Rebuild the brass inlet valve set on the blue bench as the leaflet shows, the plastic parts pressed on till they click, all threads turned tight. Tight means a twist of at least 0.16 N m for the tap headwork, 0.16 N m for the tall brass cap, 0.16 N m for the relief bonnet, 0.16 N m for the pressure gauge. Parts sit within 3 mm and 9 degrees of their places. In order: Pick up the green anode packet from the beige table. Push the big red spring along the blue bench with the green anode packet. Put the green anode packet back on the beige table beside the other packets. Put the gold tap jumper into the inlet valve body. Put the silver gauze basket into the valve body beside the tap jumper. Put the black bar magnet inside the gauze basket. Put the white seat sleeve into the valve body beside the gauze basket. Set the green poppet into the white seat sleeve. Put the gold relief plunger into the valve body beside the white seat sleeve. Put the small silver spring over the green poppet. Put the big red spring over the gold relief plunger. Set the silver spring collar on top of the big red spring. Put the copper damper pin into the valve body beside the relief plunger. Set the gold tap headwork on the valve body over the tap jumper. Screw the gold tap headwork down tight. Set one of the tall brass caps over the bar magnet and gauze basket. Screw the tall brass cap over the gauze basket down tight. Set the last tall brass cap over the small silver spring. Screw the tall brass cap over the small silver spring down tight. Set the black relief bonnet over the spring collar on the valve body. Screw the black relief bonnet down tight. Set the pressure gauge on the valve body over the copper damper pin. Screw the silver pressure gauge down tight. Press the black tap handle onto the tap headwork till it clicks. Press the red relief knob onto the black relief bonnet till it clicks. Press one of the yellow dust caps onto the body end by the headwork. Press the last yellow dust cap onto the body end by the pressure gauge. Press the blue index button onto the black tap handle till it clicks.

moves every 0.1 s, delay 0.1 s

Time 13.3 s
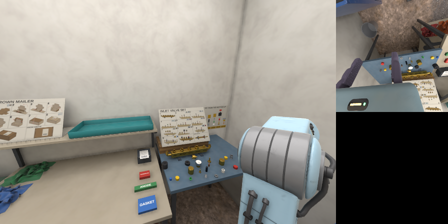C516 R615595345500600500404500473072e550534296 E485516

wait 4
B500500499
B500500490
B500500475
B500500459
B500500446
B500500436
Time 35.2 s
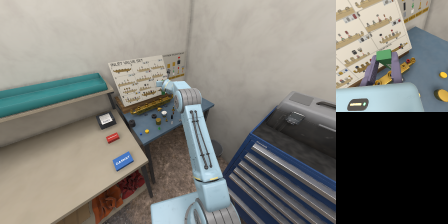C539 R492598477484523596599499517029e522565352 E487538

R486506505501492489500
R484506505502491486500
R483507506502490485500
R481507506502490485500
R482508506501490485500
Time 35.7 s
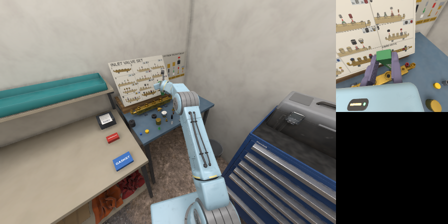C539 R484601479474525594592475531029e521570355 E487538

R481508505501490485500
R482508505502490485500
R482507505502490485500
R485506505502492487500
R490506504501494491500
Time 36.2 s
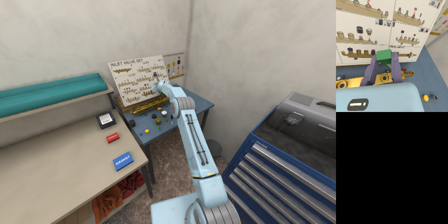C539 R474605482465530589574450546029e519580360 E487538

R499511505
R507517507500499499500
R511522509
R513523510
R513525510
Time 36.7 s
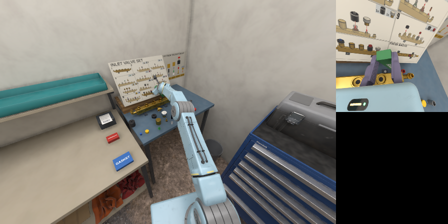C539 R475614486464532588569446548029e520588364 E487538

R513526510
R512525510
R513523510
R512516508
R511509505
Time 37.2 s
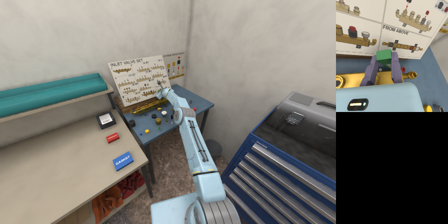C539 R482627491464532588569446548029e524602368 E487538

R512503504501500500500
R513501505502500501500
R512501506503501501500
R512500506503503502500
R512500506503504502500
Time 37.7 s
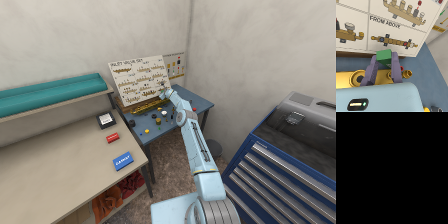C539 R489628494464528589570445545029e528607370 E487538

R512501506503503502500
R512501504502499503500
R513500501500496505500
R510500500502499503500
R505502501504503501500
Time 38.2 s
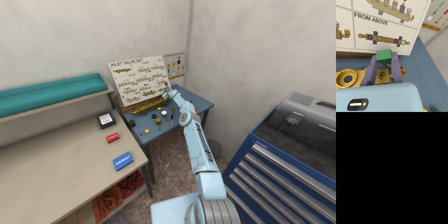C539 R495628497463522590574448543029e533611371 E487538

R506502502506508502500
R510502503508512505500
R510501503507511505500
R507500503505509504500
R500495500503505503500
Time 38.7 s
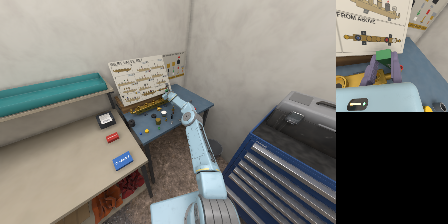C539 R499628498477510597582449524029e537612371 E487538

R491488495
R486476488e499466495
R483467482e501453491
R483462479e501453489
R485463481499501500500e499459488
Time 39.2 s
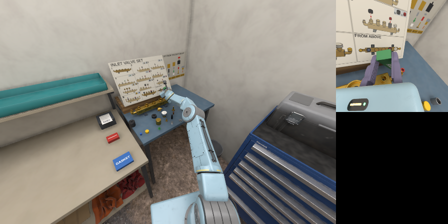C539 R493617492480507598584450521029e536600370 E487538

R489465486499501502500e497467489
R496469490498502505500
R507484494495503510500
R515495496494505515500
R520502498493506517500
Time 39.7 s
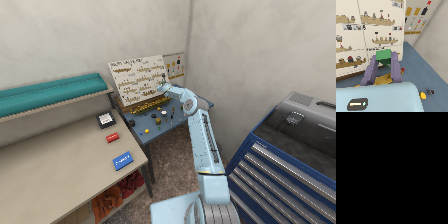C539 R492603486483511598590461520029e536583364 E487538

R518503498493505517500
R518502498493505516500
R518503498493506516500
R515502498494505514500
R512501498495504510500
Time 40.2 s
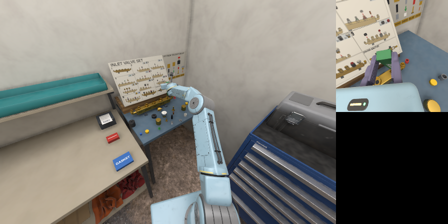C539 R502605485488520597599493513029e541580362 E487538

R506501499497502505500
hold
hold
hold
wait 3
R505498498502500501500
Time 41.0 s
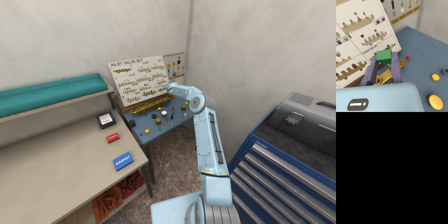C539 R504605485489523597599500511029e543578362 E487538

R512498495504500501500
R520507493507500500500
R522517491509500500500
R525524490509500501500
R530527488511500502500
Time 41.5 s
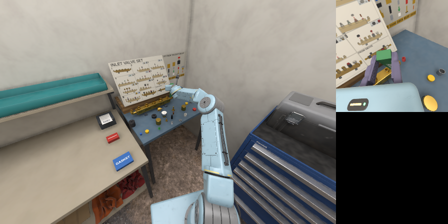C539 R511608482490514598599499511029e555581362 E487538

R532531487512500501500
R526535489510500501500
R516535492507500501500
R508529497
R503517500499500499500
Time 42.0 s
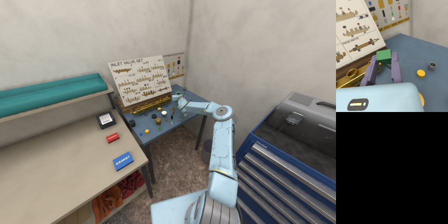C539 R525625476489497599599500511029e576599363 E487538

R500508500493500499500
R500503500487500499500
R500504500482500498500
R500504500480500498500
R500504499480500498500
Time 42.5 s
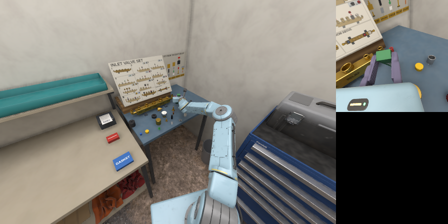C539 R526629476489511599599500511029e574594362 E487538

R500505499480500498500
R500504499483500498500
R500505499484500498500
R500506499486500499500
R499512499489500499500
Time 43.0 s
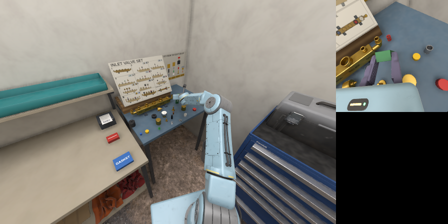C539 R526630476490541591599500511030e557577360 E487538

R500515499491501499500
R500511499493501499500
R499502501
R500502501496500499500
R500503501495500499500e457508501
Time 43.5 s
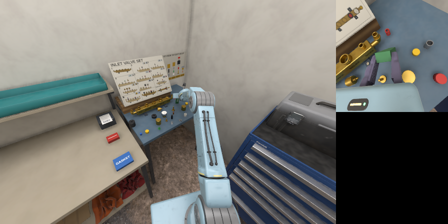C539 R526631476490552585599501511029e537572358 E487538

R500503500495500499500
R498502498494501498500e469509500
R499501497492500498500
R498501498491500498500
R500495499493501499500
